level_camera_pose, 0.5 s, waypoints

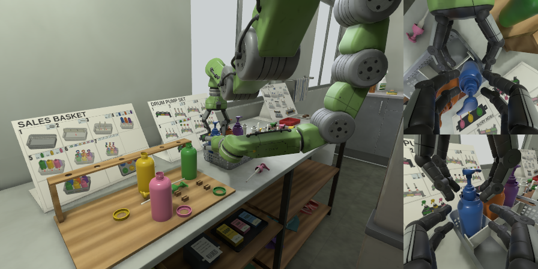R 67 328 905, -14 25 96, 99 1 14, 68, tips 18 -42 147, 18 42 147, -18 42 147, -18 -42 146. L 61 280 930, 0 100 -1, -100 0 -3, 40, tips 18 28 147, 18 -28 146, -18 -28 146, -18 28 146. Base. Camera 1276, 0 31 95, 100 0 0
R517582476486525596599501514068t500500500i500500500m500500500r500500500 L515570483500600499400500497040t500500500i500500500m500500500r500500500 B500500500

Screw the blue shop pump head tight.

R517582476486525596599501514067m500501500 L515572482499600500400499496037t500497500i500502500m500502500r500498500
